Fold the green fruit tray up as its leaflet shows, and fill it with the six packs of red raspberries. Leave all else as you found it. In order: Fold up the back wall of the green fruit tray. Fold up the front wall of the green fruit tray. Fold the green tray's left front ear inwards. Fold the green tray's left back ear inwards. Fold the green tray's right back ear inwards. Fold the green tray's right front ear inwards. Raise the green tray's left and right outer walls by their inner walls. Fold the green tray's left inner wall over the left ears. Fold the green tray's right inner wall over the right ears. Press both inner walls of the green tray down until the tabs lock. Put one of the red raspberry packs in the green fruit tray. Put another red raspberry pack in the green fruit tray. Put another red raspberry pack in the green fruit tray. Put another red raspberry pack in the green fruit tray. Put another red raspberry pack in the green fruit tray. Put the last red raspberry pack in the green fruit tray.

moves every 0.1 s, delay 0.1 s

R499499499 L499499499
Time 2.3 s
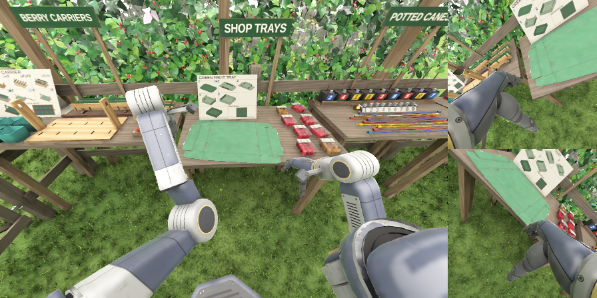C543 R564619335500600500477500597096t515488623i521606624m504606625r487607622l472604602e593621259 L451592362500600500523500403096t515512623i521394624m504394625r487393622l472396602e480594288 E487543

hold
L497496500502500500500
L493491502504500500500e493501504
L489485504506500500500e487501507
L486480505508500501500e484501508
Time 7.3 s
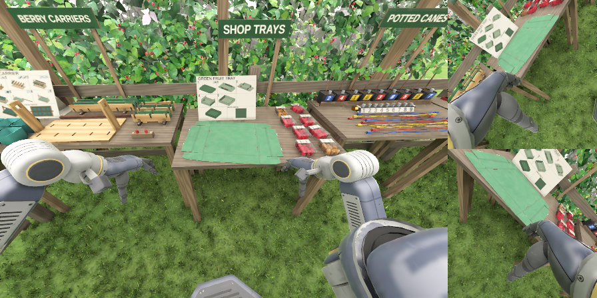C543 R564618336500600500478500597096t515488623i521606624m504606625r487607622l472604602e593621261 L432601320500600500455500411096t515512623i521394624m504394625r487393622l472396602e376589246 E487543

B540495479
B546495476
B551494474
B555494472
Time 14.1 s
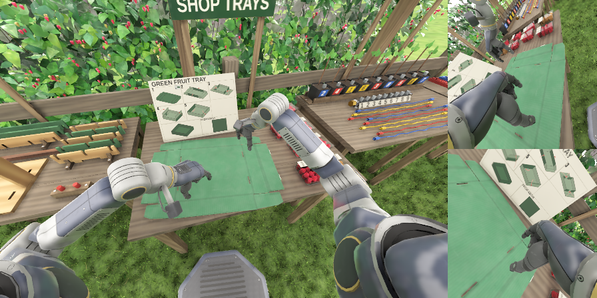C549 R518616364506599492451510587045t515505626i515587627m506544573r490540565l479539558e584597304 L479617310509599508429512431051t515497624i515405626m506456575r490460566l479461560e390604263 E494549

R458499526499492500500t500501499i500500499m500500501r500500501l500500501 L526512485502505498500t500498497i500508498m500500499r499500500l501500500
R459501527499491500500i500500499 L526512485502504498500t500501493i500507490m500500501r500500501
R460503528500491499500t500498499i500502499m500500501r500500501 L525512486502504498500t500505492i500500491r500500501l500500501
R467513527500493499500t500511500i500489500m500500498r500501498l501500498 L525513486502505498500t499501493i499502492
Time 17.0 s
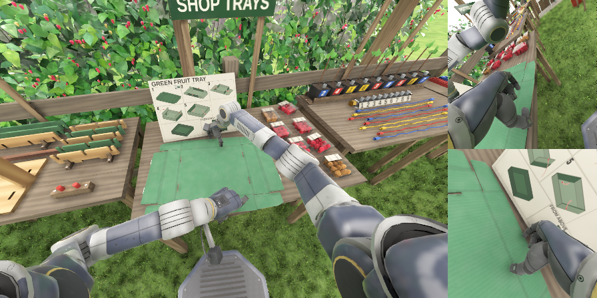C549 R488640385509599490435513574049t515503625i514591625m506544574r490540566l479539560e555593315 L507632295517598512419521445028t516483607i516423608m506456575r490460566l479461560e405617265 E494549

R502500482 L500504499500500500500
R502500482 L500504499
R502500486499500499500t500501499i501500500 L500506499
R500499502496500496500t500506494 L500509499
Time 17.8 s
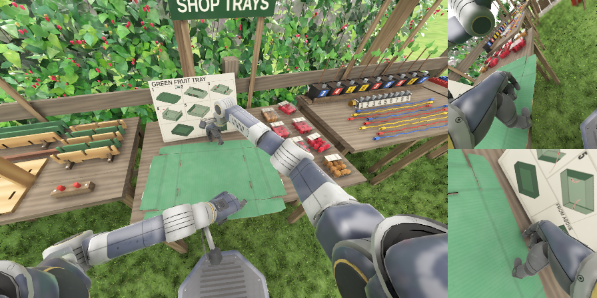C549 R488639385520595477437531571035t516515609i516586626m506544574r490540566l479539560e544585319 L506640295517598512419521445028t516483607i516423608m506456575r490460566l479461560e402617261 E494549

Rt500506500i500491499m500500499r500500499l500500499
Rt501516497i501476497m500500497r500500497l500500497
Rt502525493i503462491m500500497l501500497
R502501498t502521493i503468490m500500497r500500497
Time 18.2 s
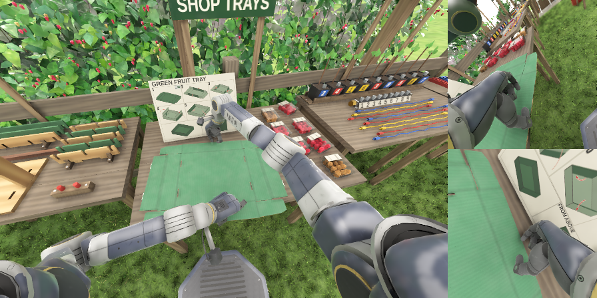C549 R488640385522594474438534570009t516529607i517563623m506544572r490540564l479539557e541583319 L506640295517598512419521445028t516483607i516423608m506456575r490460566l479461560e402617261 E494549

Rt502512493i503486485m500500497r500500497l501501498
Rt501501497i501503487m500500497l501500498 L501499497
Rt497477505i497529494m500500502r500500502l500500502
Rt496476508i497526498m500501504r500499503l500499503
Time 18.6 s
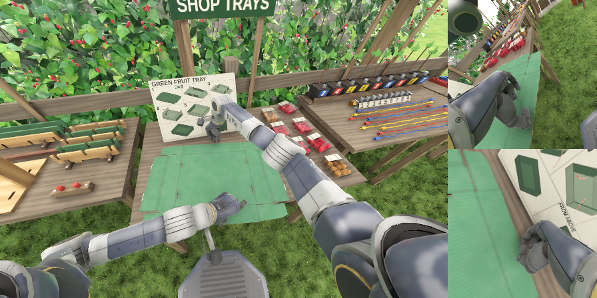C549 R488640385522594474438534571000t518541599i519553609m506544569r490540561l479540555e541583319 L507640295517598512419521445028t516483607i516423608m506456575r490460566l479461560e402617261 E494549

Rt498481504i497520499r500499503
Rt499493500i499507499m500500503r500500502l500500502
Rt501497500
R501500498r500501501 L500502498
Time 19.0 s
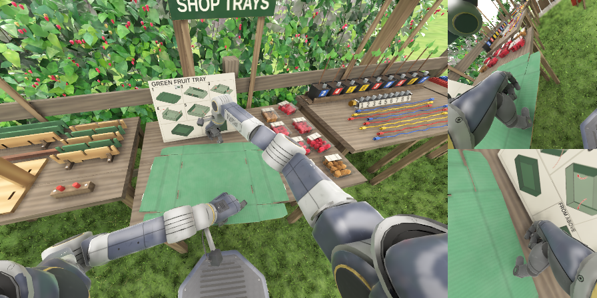C549 R488640385522594474438534571028t515518607i516577607m506544574r490540565l479539559e541583319 L507640294517598512419521445028t516483607i516423608m506456575r490460566l479461560e402617261 E494549

R503502498500501500500 L500506497500501500500
R505503498 L500508497
R506503497500502500500 L500509498500501500500
R505503497 L501509497500502500500
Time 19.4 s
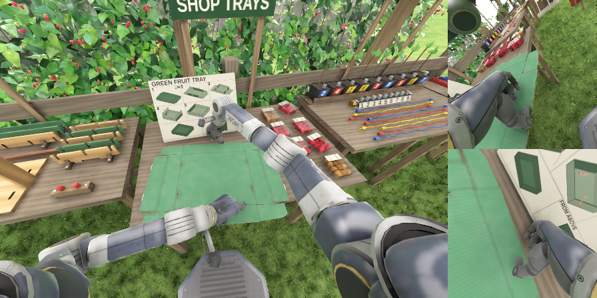C549 R490641384522594474439534572029t516517607i516577608m506544574r490540566l479539559e543585319 L507643294517598512419521446028t516483607i516423608m506456575r490460566l479461560e401616260 E494549

R505503497500501500500 L501509497
R504503493 L500508497500501500500
R503501488
R503500484e515507498 Lt502502501
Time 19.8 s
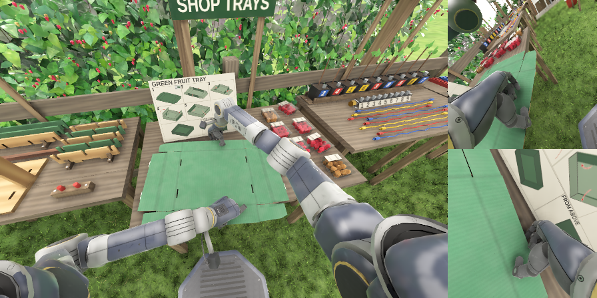C549 R491642382522594474440534572029t516517607i516577608m506544574r490540566l479539559e546587318 L507645293518598512418521447027t514481606i516423608m506456575r490460566l479461560e400616260 E494549

R502499484 Lt502503501
R501500488 L501498500t503504502i500499500
R501500493 L501489500t503504501i500500499
R501499497500500500500 L496481508500500500500t501505502i500499501
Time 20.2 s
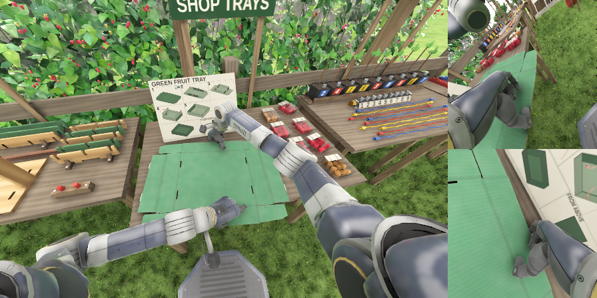C549 R491642377522594474440534572029t516517607i516578608m506544574r490540566l479539559e552590317 L507643293517598511417520447030t517485607i516422608m506456575r490460566l479461560e401616261 E494549

R500498499i500498499 L488478519499499502500t499501500i500499500
R500499499 L481485529498499504500t498499500
L477496537497500504500t498498499i500500499
L475503541497499505500
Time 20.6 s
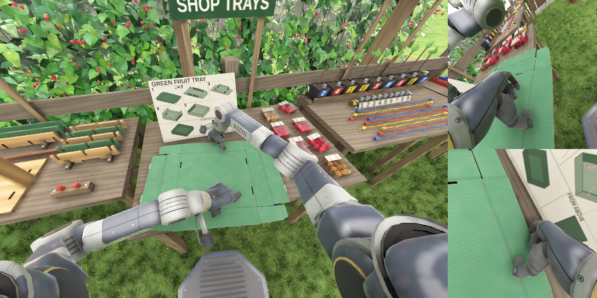C549 R492642377522594474440534572029t516517607i516578608m506544574r490540566l479539559e552590317 L500637303513599509417516446031t516485608i516421608m506456575r490460566l479461560e399611266 E494549

L474505542497499505500i500501500
L474506542497499505500t500499499
L474506542497499505500
L477507539497499504500
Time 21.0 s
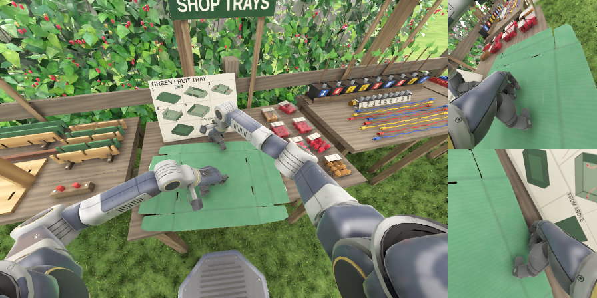C549 R492642376522594474440534572029t516517607i516577608m506544574r490540566l479539559e552590317 L488640322505600504417506445030t516484607i516422607m506456575r490460566l479461560e393601273 E494549

L479510534497499504500
L486514522499499503500e502494507
Rm500500501 L494517509
R501493496 L498514501
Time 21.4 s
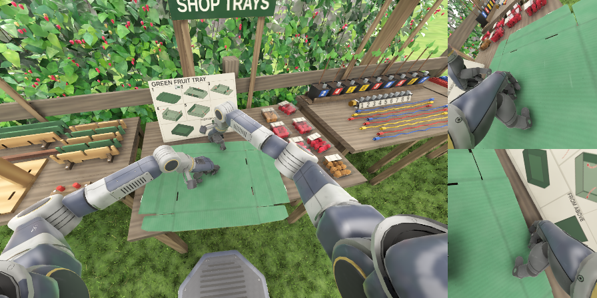C549 R492643376522594474440534572030t516517607i516579608m506544574r490540566l479539559e552590317 L480645335501600501417501444028t516483606i516423607m506456575r490460566l479461560e393597277 E494549

R500482492 L499510499
R500476487i501495498
R500477483i501493497m500500499
R501482479i502491497
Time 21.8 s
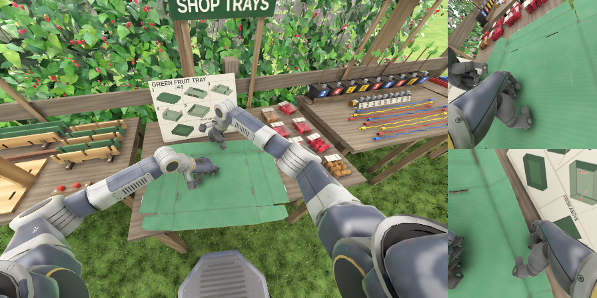C549 R492636372522594474441534573031t516517607i515583609m506543575r490540566l479539559e555590317 L480646335500600501418501443028t516483606i516423607m506456575r490460566l479461560e393597277 E494549

R501486475i502490496 Lt499501501
R501492473i502490496
R501498473i502490496 Lt499502501i500500501
R501503473e512509494 Lt498502501
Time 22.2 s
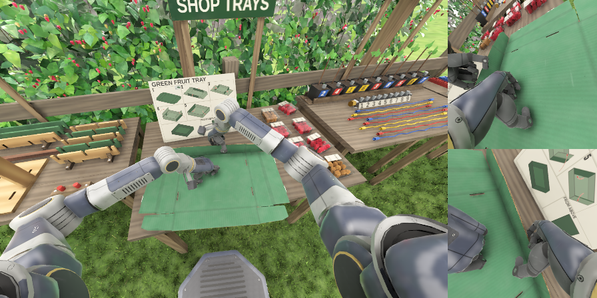C549 R493633362522594474441533573030t516517607i516580607m506543574r490540566l479539559e561594314 L480646335500600501418501443028t517483607i516423607m506456575r490460566l479461560e393597278 E494549

R501509473i502490497
R501509480 Li499499501
R501505490
R501497500i500496501 L499509499t497502500
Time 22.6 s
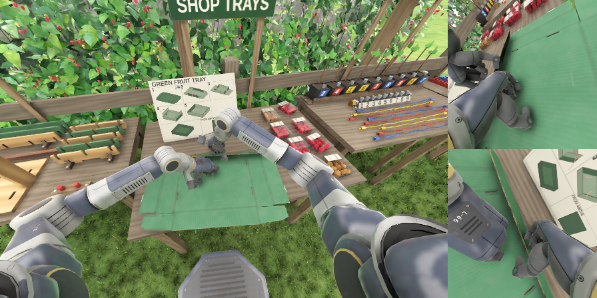C549 R493635355521594475440533573027t516517607i517573604m506543574r490540566l479539559e564597313 L480646335500600501418501443028t517483607i516423607m506456575r490460566l479461560e393597278 E494549

R500489507i500497502
R499483511i500499502
R500481513i500501502 Lt497502501i499498501
R507484502i499502502 L501499494t496504502i499496502
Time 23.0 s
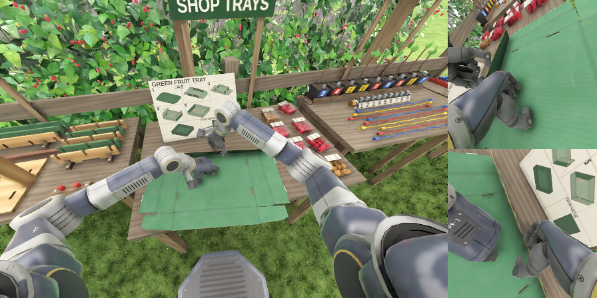C549 R493628360522594474440534573026t516517607i517572607m506543574r490540566l479539559e561592316 L480646336500600501418501443028t517483607i516423607m506456575r490460566l479461560e393597278 E494549

R519489484i499504501 L505484487501499499500t496503501i499497501
R526497476502497502500i499504500 L513477476503498496500t499502501i499497501
R525504480504492505500 L519483464504497494500t502499499i500501499
R519510488505490506500i500502500e526517480 L522491458505497494500t503498499e501519479
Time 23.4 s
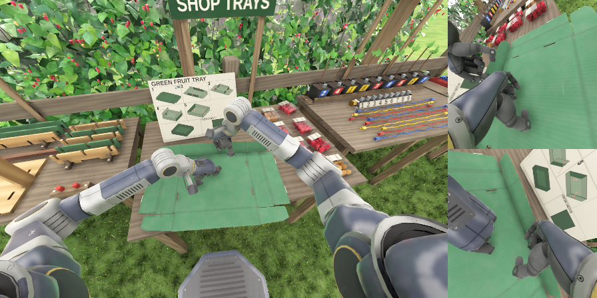C549 R502626352519596478435529570028t516517607i516576608m506543574r490540566l479539559e572598309 L485639325505600504420507441033t514486608i515420609m506456575r490460566l479461560e392600273 E494549

R513513496505489507500 L522493459505496494500e504522478
R509515501505489507500 L522493459505496493500t501497500i500503500m500500499r500500499e508526475
R508516503505489507500 L523494459505496493500t500499500i500501500e512527473
R507515503506489507500 L522494459505496494500t500498499i500502499e514526473
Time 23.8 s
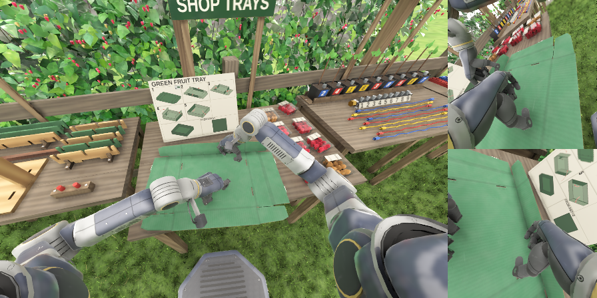C549 R506632352513598487423518561029t516517607i516577608m506543574r490540566l479539559e579603302 L494636310514598512424518438029t516484607i516422608m506456574r490460566l479461560e394608265 E494549

R508515502506489507500 L522494459505497494500t500500499i500500499
R508516502506489507500 L518501459504497495500m500500501
R508516503506489507500 L512512460503498497500t500501500
R505511502504492505500 L506513471
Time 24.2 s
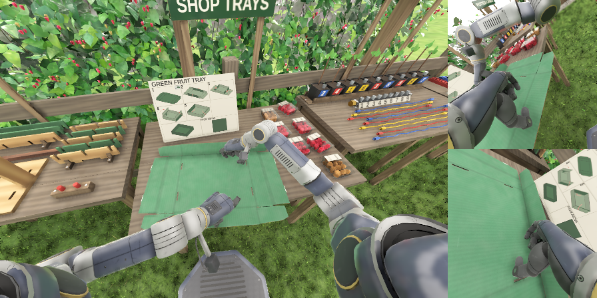C549 R509639354503600498412504548029t516517607i516577608m506543574r490540566l479539559e582610294 L503636293521596519430529435028t516483606i516423607m506456574r490460566l479461559e400618253 E494549

R502504501 L502507486
Lr500500501
R500500500500500500500
hold
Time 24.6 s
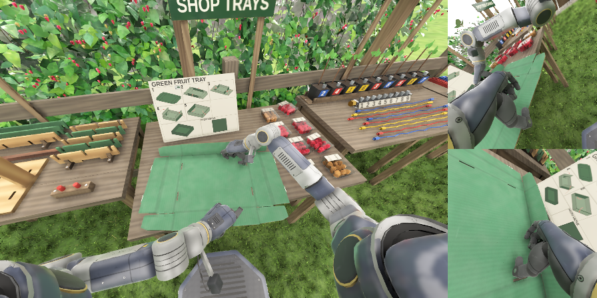C549 R510642355500600500410500543029t516517607i516577608m506543574r490540566l479539559e583612291 L504638287522596520430529435028t516483607i516423607m506456575r490460566l479461559e399618250 E494549

hold
hold
R500499498
L499500500
hold
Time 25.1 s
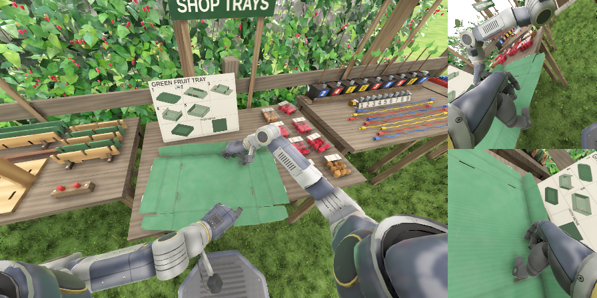C549 R510642355500600500410500543029t516517607i516577608m506543574r490540566l479539559e583612291 L504639287521596520429529435028t516483607i516423607m506456575r490460566l479461559e399618250 E494549

hold
R500500499 L500502499
R500505497 L500509497
R500511495 L500517496e493493504
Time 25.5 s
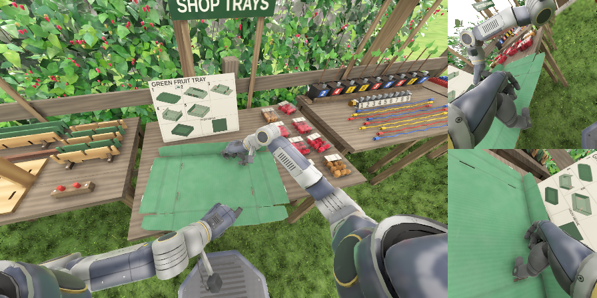C549 R510643355500600500410500543029t516517607i516577608m506543574r490540566l479539559e583613290 L504640287521596520429529435029t516483607i516423607m506456575r490460566l479461559e398617250 E494549

R500514495 L500520495e492491508
R500513496 L500519496e494494505
R501508497 L499512502
L499504510
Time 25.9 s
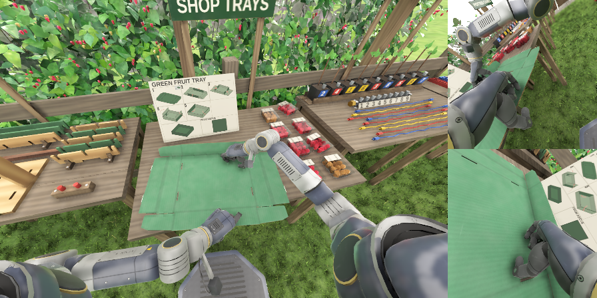C549 R510646354500600501410499544028t515517607i516577607m506543574r490540566l479539559e583615288 L504648286521596520429529436028t516483607i516423607m506456575r490460566l479461559e396615252 E494549

L499501515
L499499515i500499501
R500507498t501498500 L499490509
L499480505
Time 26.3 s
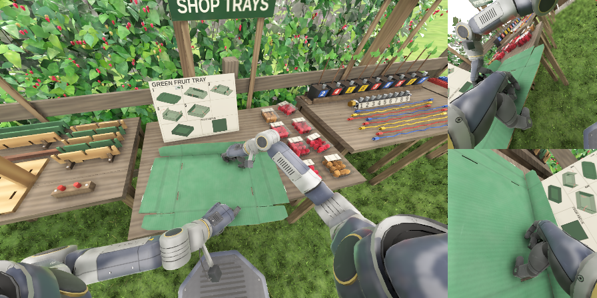C549 R510646354500600501410500544028t515518607i516578607m506543574r490540566l479539559e583615288 L503647292521596520429529435029t516484607i516423607m506456575r490460566l479461559e396614254 E494549

L500476507
L500476512
Rt502497501 L499479517
Ri500499501 L499482521t497497499
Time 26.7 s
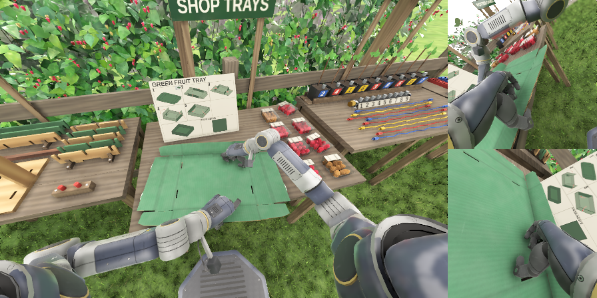C549 R510645355501600502410500544027t513519606i516577607m506543574r490540566l479539559e583614289 L503637297522596520430529435032t519487608i516422608m506456575r490460566l479461559e397614260 E494549

R500512497t505496501 L499486525e505501510
Rt507496501 L499490527t494495497e504500509
Rt507496501 L498495527t493494497e501496512
L498500527t493495497e499494512
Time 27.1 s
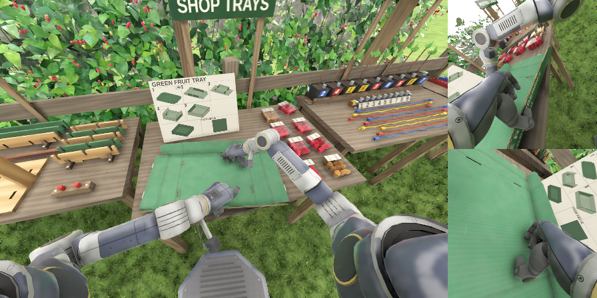C549 R510646354500600501410500543028t514517606i516577607m506543574r490540566l479539559e583615288 L502633306522596520430529435030t518484607i516422608m506456575r490460566l479461559e399614263 E494549

Rt506496501 L498506526t494496498
L498510524
Ri500501501 L499508516
L499502506
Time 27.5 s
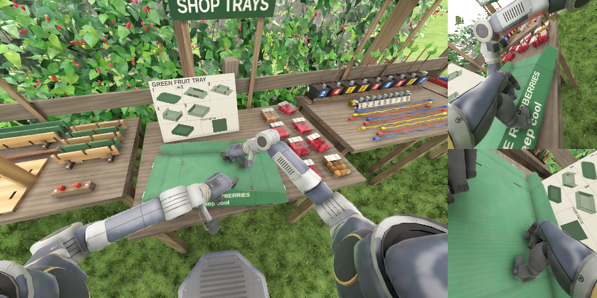C549 R510646354500600501410500543029t516516607i516577608m506543574r490540566l479539559e583615289 L502636314522596519429529435028t516482606i516422608m506456575r490460566l479461559e399612266 E494549

Rt505497500 L499493497
L500485490t497500499
L501482487
L497480486500501500500t499501500
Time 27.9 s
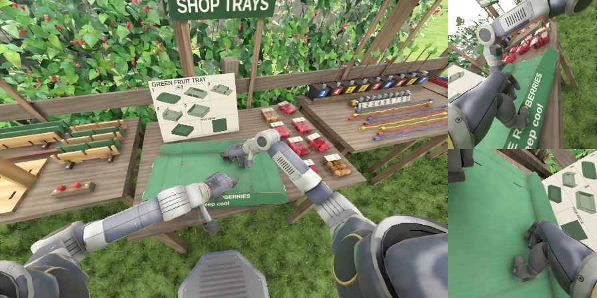C549 R510646354500600501410500543029t517516607i516577608m506543574r490540566l479539559e583615288 L502630311521596520430529435027t513481606i516422608m506456575r490460566l479461559e399612267 E494549

L481479485t500502500
L463480483500502501500t501504502i499499501
Rt503498500 L454485481498505504500t502504502
L452491480496508508500t502504504i499497504
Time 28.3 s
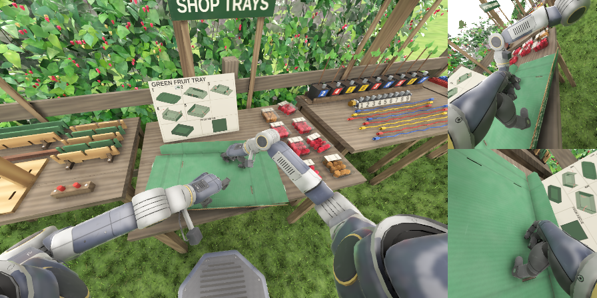C549 R510646354500600501410500543029t517516607i516577608m506543574r490540566l479539559e583615288 L491623305521596519428528437029t513484607i516422608m506456575r490460566l479461559e391606262 E494549

Ri499501501 L452495481494510511500t501503504
L452498481493512512500t501503504i500496505
L452500482493513512500t500503504i500497504
L452500482494512512500t500503504i500497505
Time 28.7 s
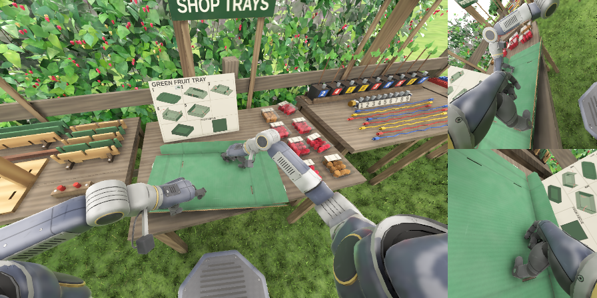C549 R510646354500600501410500543029t517516607i516577607m506543574r490540566l479539559e583615288 L469621296507599509415511448036t515488612i515417613m506456575r490460566l479461559e373580248 E494549

Rt503498500 L452499482494512512500t500504506i500497505
L453499482494513512500i500498504
L453500481494513512500t500504506i500497505
L452500481493513513500t500501503i500498504e503479473
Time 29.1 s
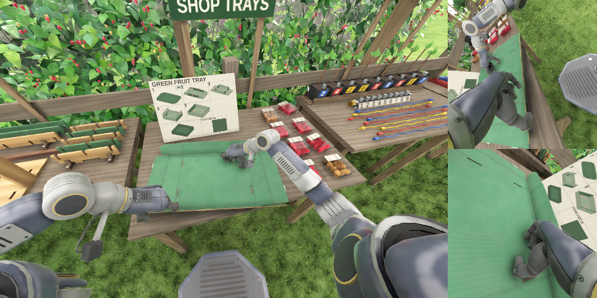C549 R510646354500600501410500543029t517516607i516577607m506543574r490540566l479539559e583615288 L444621287488599500406488467043t515493619i515413620m506456575r490460566l479461559e371561227 E494549

Rt502498500 L452500481493513513500t500503505i500496505e505480479
L455500483494512512500t501502504e505484480
L473500489496507507500i500499502
L491500497498502503500t502501501
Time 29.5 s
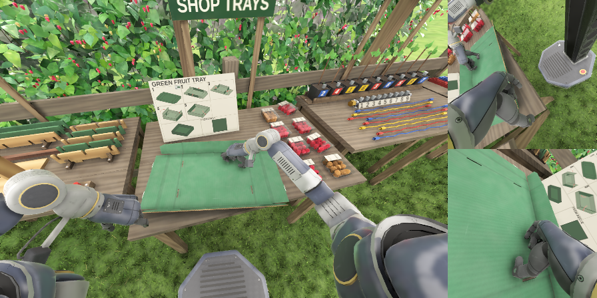C549 R510645354500600501410500544029t516516607i516577607m506543574r490540566l479539559e583614289 L427620280473596496405473484048t515496624i515409625m506456575r490460566l479461559e373554219 E494549

Lt500501500
L500500500t499501500
L500502500
L499511504500501500500
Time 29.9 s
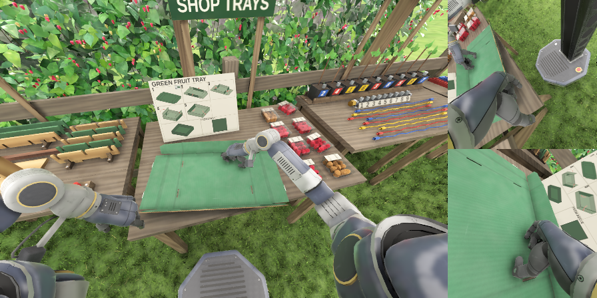C549 R510645354500600501410500544029t516516607i516577607m506543574r490540566l479539559e583615288 L426621280471596495406471485049t516497624i515409625m506456575r490460566l479461559e373553219 E494549

L499521508
L498525510500501500500
Rt502498500 L498524513e496511518
Ri500500501 L498515527501501499500e496509528
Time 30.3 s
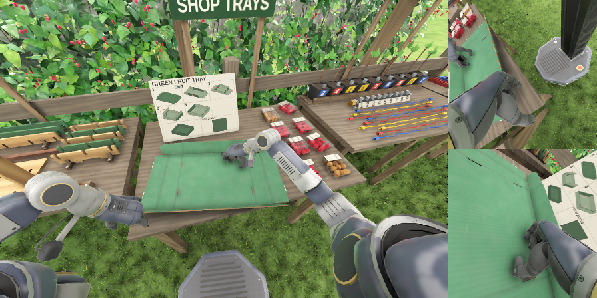C549 R510646354500600501410500544029t516516607i516577607m506543574r490540566l479539559e583615288 L425631284471596495405471486049t515497624i515409625m506456575r490460566l479461559e371559225 E494549

L499504541501501498500e496509539
L504496545501500496500e498510540
L511491544501500495500e500508539
Rt501498500 L523489538501500494500e503508540
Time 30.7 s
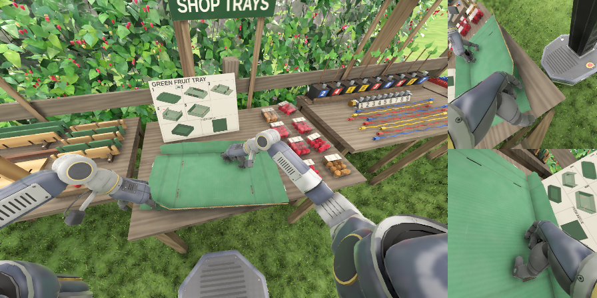C549 R510645354500600501410500544029t516516607i516577607m506543574r490540566l479539559e583614288 L426631301476597496404476487049t515497624i515410625m506456575r490460566l479461559e370562238 E494549

L534490530502500493500i500499500e504507535
L541495517502500494500e505506530
L545500505501499496500e507505529
Rt501499500 L545504492e507505524
